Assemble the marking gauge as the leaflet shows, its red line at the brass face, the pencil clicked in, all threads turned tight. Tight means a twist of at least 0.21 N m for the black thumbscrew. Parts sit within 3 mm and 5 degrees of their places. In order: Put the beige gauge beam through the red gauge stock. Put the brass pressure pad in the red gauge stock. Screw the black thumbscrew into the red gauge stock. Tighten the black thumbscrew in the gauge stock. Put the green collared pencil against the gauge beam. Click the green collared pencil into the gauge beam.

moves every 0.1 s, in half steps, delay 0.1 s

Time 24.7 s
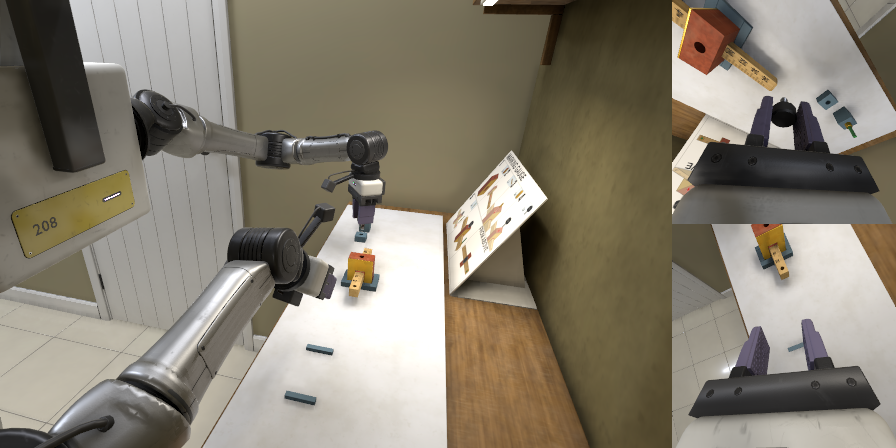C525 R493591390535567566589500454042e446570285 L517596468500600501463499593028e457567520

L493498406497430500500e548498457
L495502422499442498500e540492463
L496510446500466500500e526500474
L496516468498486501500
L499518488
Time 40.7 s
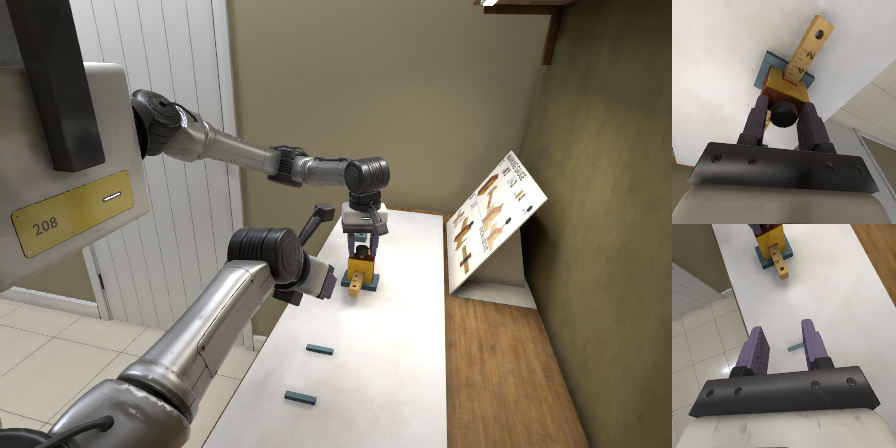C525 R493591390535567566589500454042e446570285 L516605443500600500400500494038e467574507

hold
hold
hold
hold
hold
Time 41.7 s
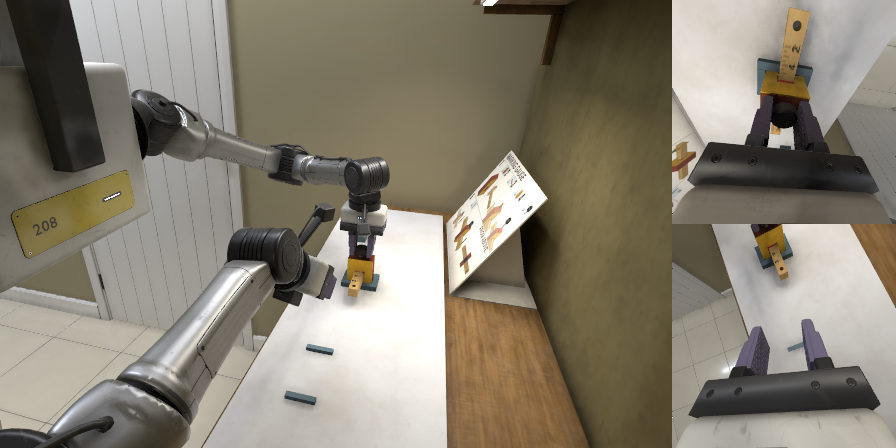C525 R493591390535567566589500454042e446570285 L516605443500600500407500536028e467573507

L500500500500614500500
L500500500500614500500
L500500500500614500500
L500500500501614502500e505480506
L499500498501614502500
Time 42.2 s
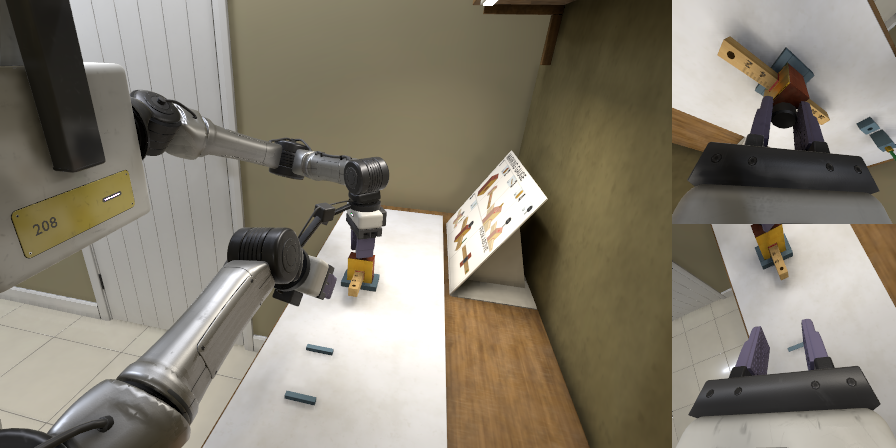C525 R493591390535567566589500454042e446570285 L516605443501600500484500599028e468569509

L499500498498614501500
L497500500498614501500
L497500500500614503500
L499500498501614502500
L497500500501614502500
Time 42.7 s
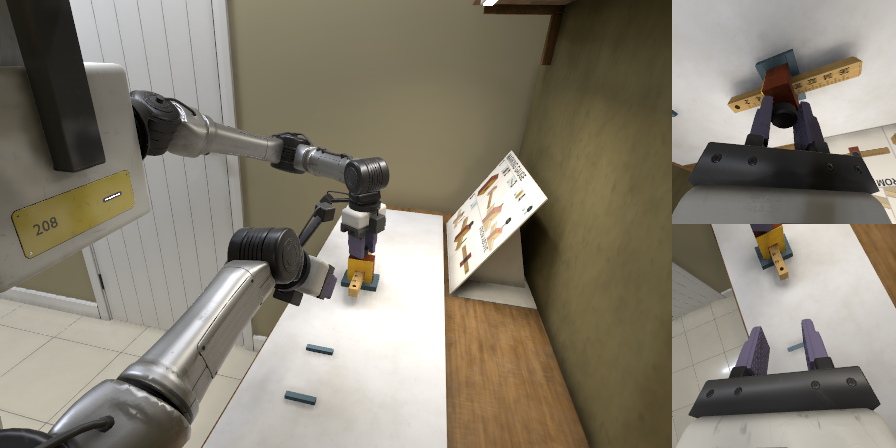C525 R493591390535567566589500454042e446570285 L516605443501600500577499564028e469565510

L497500500500614503500
L497500500500616503500
L497500500501616502500
L497500500501614502500e504484502
L498500501501614502500
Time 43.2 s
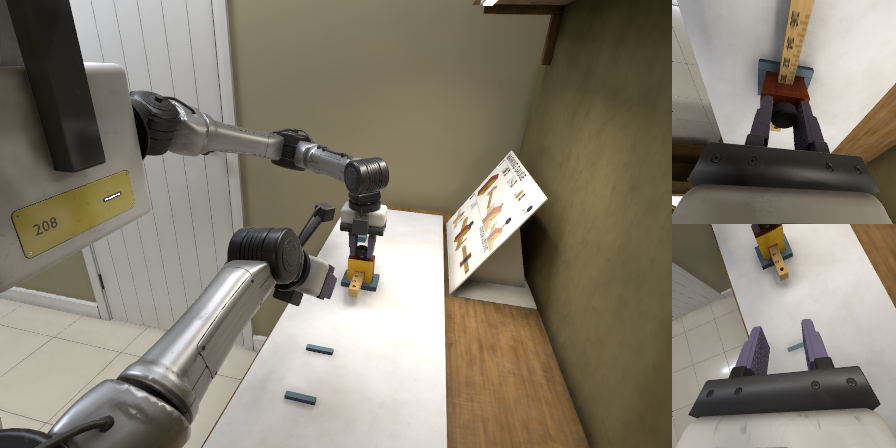C525 R493591390535567566589500454042e446570285 L516605443501600500594499465028e469563510

L498500501500614503500
L498500501501614502500
L498500501501614502500
L498500501501614502500
L497500502501614502500
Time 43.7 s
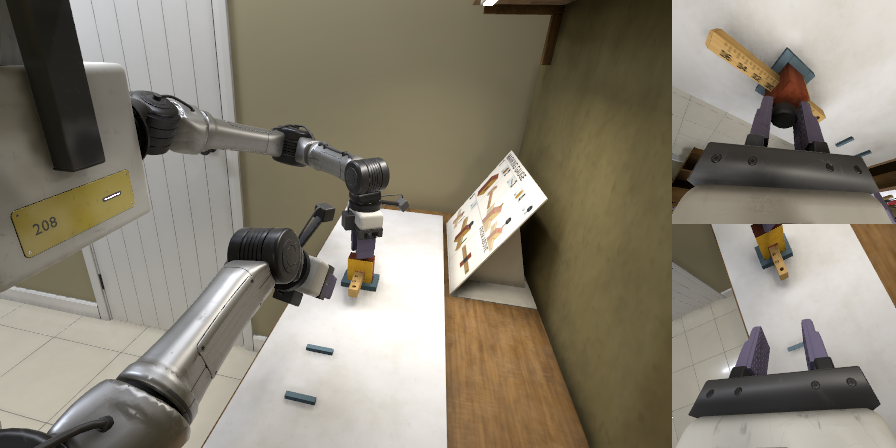C525 R493591390535567566589500454042e446570285 L516605443500600500517500401028e470560511

L497500502501614502500
L498500501501606502510
L498500501501568502500
L498500501500526500500
hold
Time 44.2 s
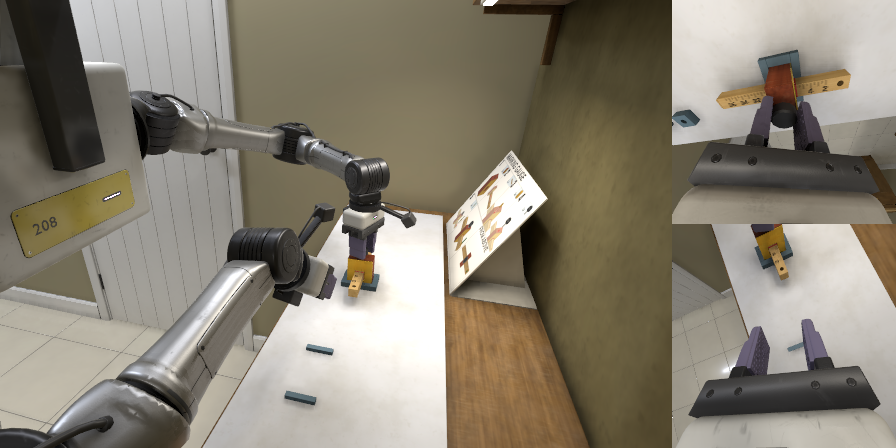C525 R493591390535567566589500454042e446570285 L516605443500600500440500420031e470559511

hold
hold
hold
hold
L500500500500454500500
L500500500500408500500e502500499
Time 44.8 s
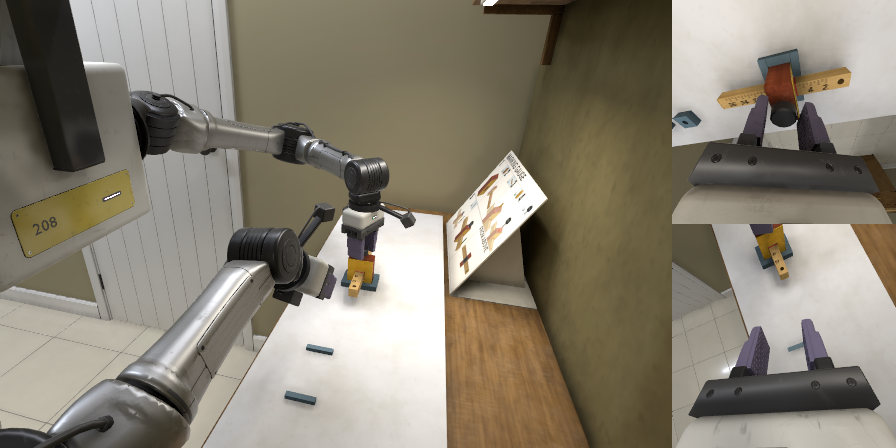C525 R493591390535567566589500454042e446570285 L516605443500600500442500419038e470559511

L500500500500388500500
L501500502500386500500
L500500500500386500500
L500500500500386500500
L500500500500386500500
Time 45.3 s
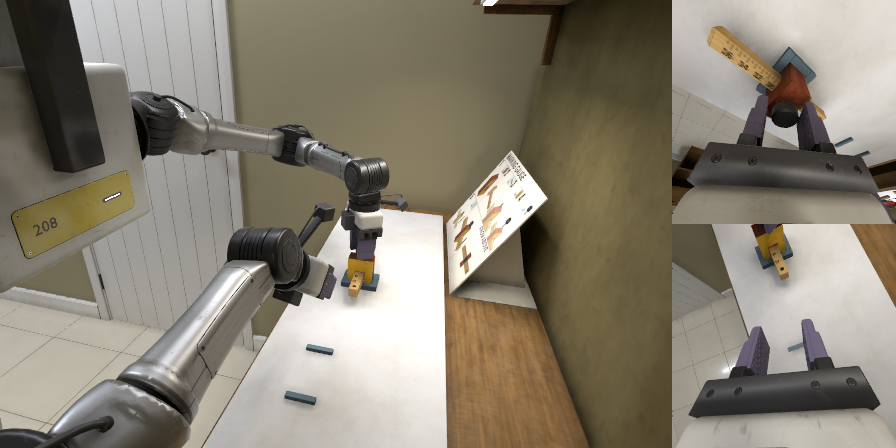C525 R493591390535567566589500454042e446570285 L516605443500600500539500408038e470560511

L500500500500384500500
L500500500500386500500
L500500500500386500500e499504498
L500500500500386500500
L500500500500386500500
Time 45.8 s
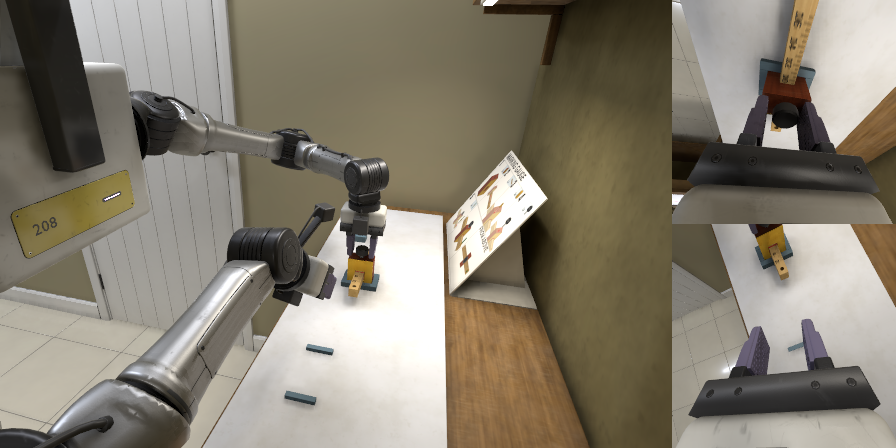C525 R493591390535567566589500454042e446570285 L516605443500600500599500487038e469563510

L500500500500386500500
L500500500500386500500
L500500500500386500500
L500502500500386500500
L500500500500386500500
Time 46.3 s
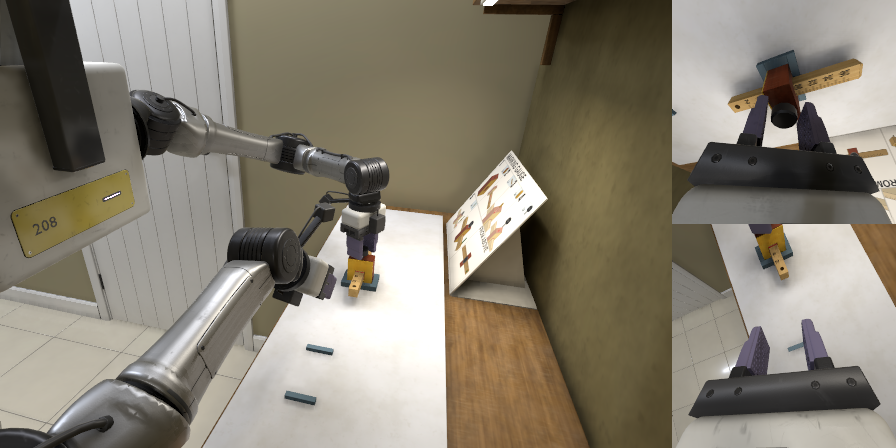C525 R493591390535567566589500454042e446570285 L516605443500600500561500579038e469566510

L500500500500386500500e499508498
L500500500500386500500
L500500500500386500500
L500500500500386500500
L500500500500386500500
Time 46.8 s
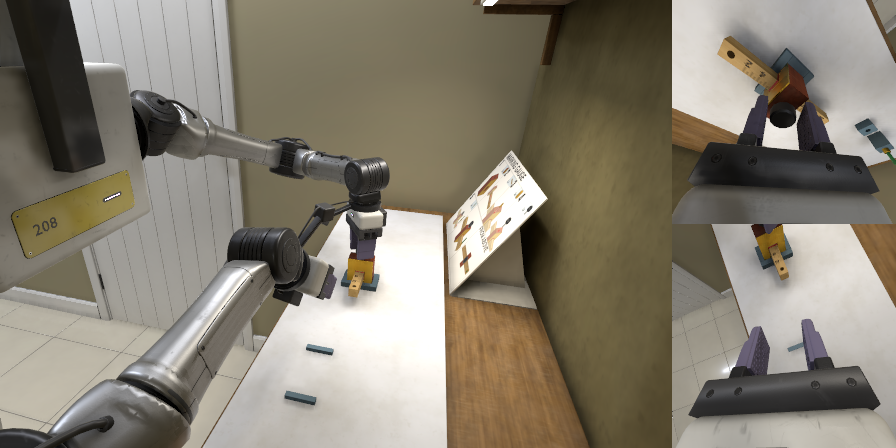C525 R493591390535567566589500454042e446570285 L516605443500600500462500593038e468569509

L500500500500386500500
L500500500500386500500e498510497
L500500500499386498500
L500500500502394499500
L499502498500432500500
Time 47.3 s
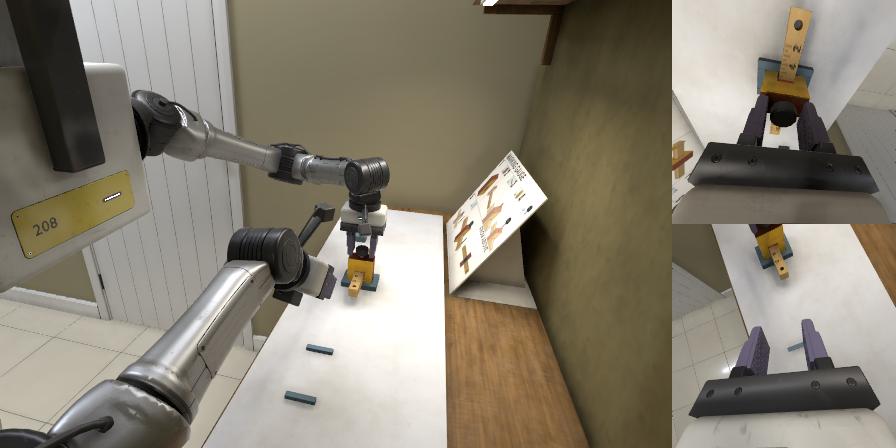C525 R493591390535567566589500454042e446570285 L516605443500600500401500514038e467573508

hold
hold
L501498502500500500462
hold
L500500500
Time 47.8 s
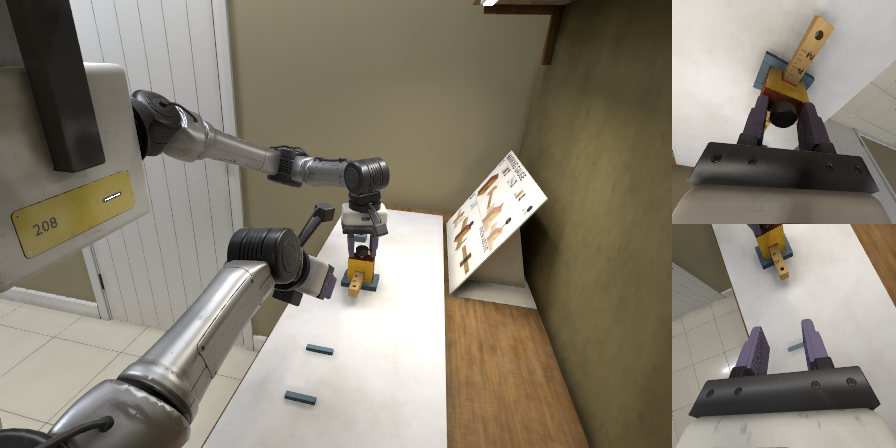C525 R493591390535567566589500454042e446570285 L516605443500600500400500494038e467574507

hold
hold
hold
L498500501500508500500
L498500501500546500500
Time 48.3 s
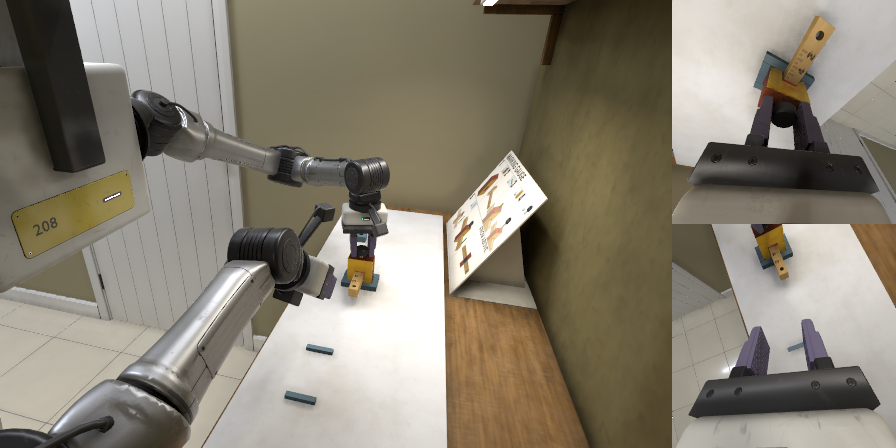C525 R493591390535567566589500454042e446570285 L516605443500600500400500494028e467574507

L498502501500588500500
L500502500501610502500
L500502500501614502500
L498502501500614500500
L498500501500614500500
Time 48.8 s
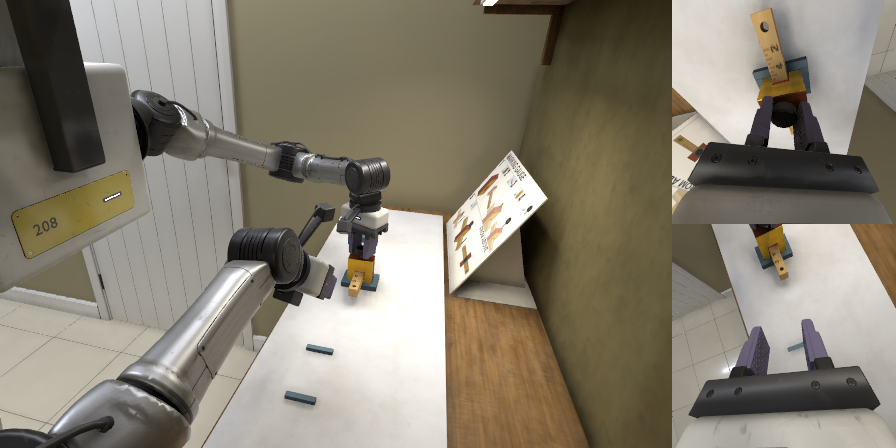C525 R493591390535567566589500454042e446570285 L516605443500600500429500571028e468571508

L497500500500614500500
L497502500500614500500e505478506
L497502500501616502500
L498502501501616502500
L498502501501614502500
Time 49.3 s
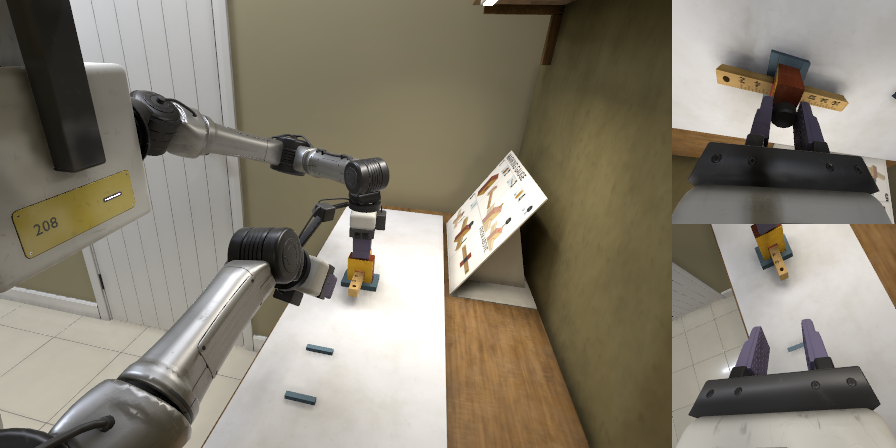C525 R493591390535567566589500454042e446570285 L516605443501600500526500597028e469567509

L498500501501612502500
L498500501501614502500
L498500501501614502500
L498500501501614502500
L498500501501614502500
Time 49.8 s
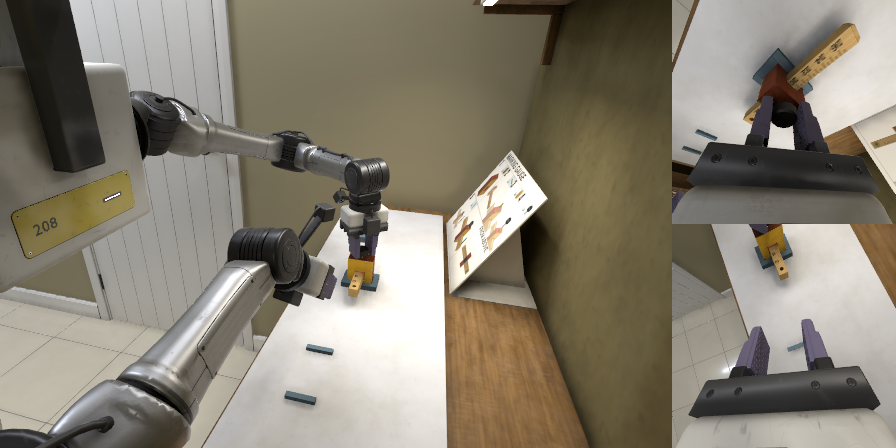C525 R493591390535567566589500454042e446570285 L516605443501600500596499527028e469564510

L498500501501614502500
L498500501501614502500
L498500501501614502500
L498500501501614502500e504484502
L498500501501616502500
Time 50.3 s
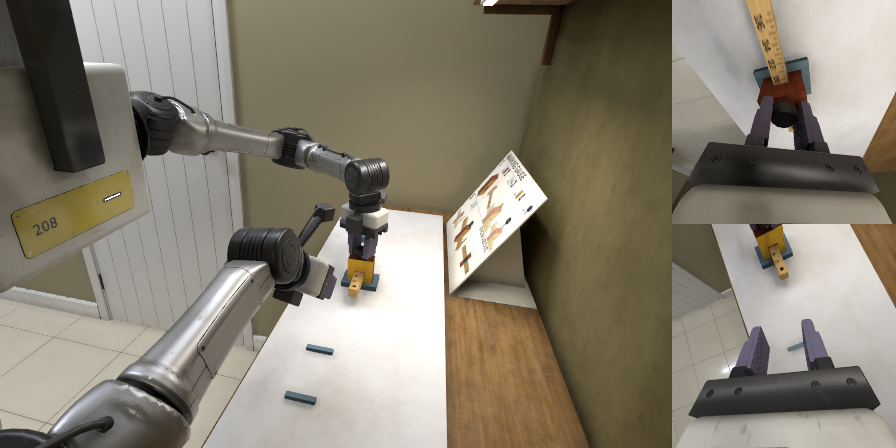C525 R493591390535567566589500454042e446570285 L516605443500600500572500431028e470562511

L498500501501614502500
L498500501501614502500
L498500501500614500500
L498500501500614500500
L498500501503608500510
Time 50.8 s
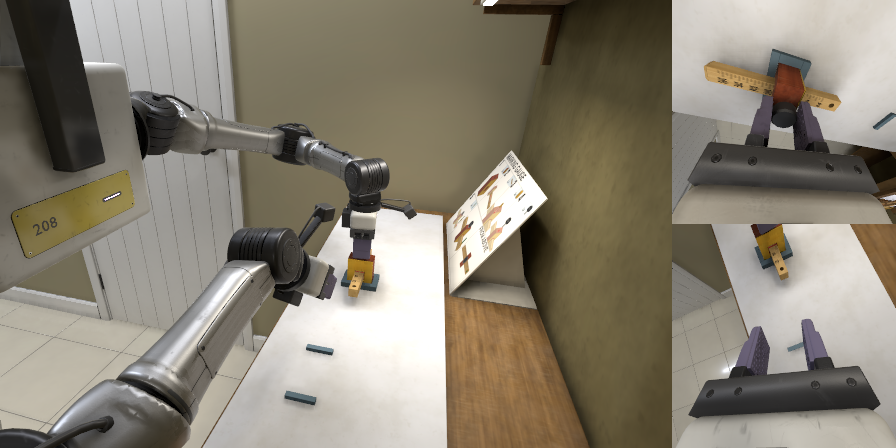C525 R493591390535567566589500454042e446570285 L516605443500600499476500403028e470559511

L498500501503568500500
L498500501500526500500
hold
hold
hold
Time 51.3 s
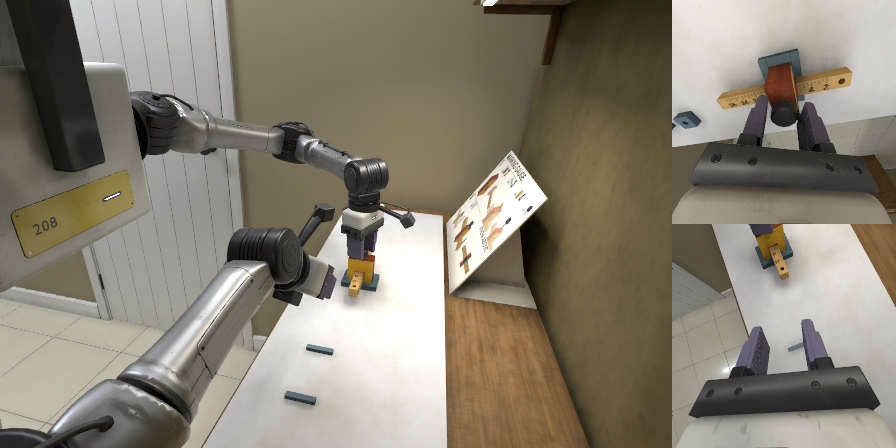C525 R493591390535567566589500454042e446570285 L516605443500600500439500421038e470558511

L502500499
hold
hold
hold
L500500500500454500500
L500500500500408500500
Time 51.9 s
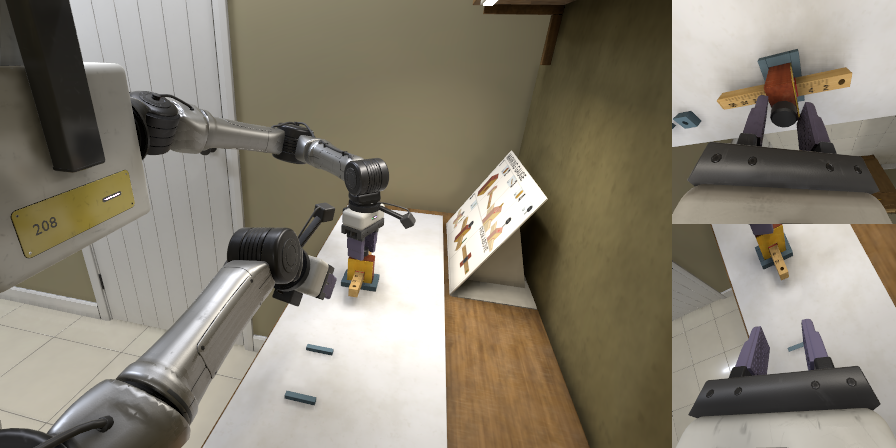C525 R493591390535567566589500454042e446570285 L516605443500600500442500419038e470558511

L500500500500388500500e500506497
L500502500500386500500
L500500500500386500500
L500500500500386500500
L500500500500386500500
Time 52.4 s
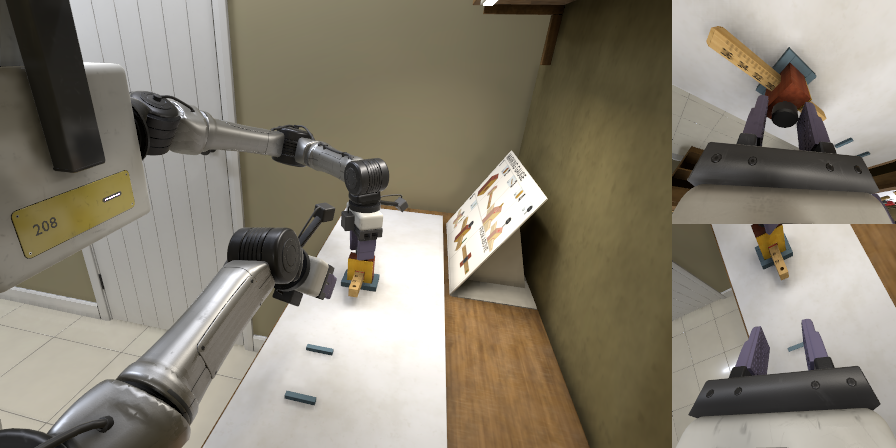C525 R493591390535567566589500454042e446570285 L516605443500600500539500408038e470560511

L500500500500386500500e500504497
L500500500500386500500
L500500500500386500500
L500500500500386500500
L500500500500386500500
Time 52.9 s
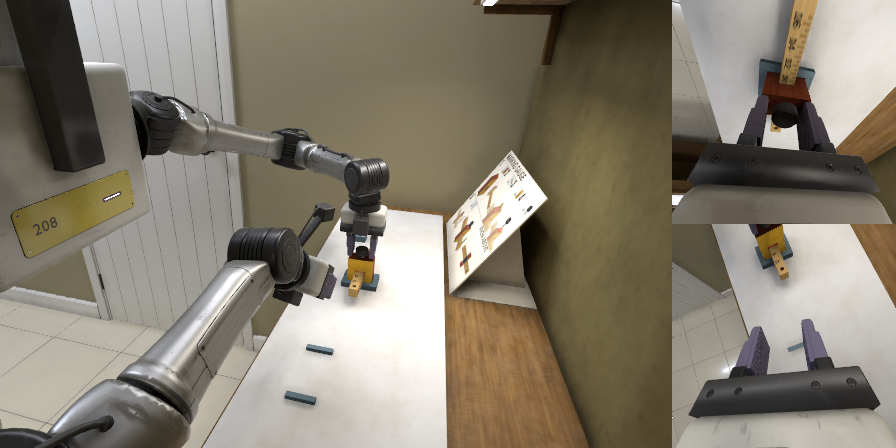C525 R493591390535567566589500454042e446570285 L516605443500600500599500487038e469563510

L500500500500386500500
L500502500500386500500
L500500500500386500500e499506498
L500500500500386500500
L500498500500386500500
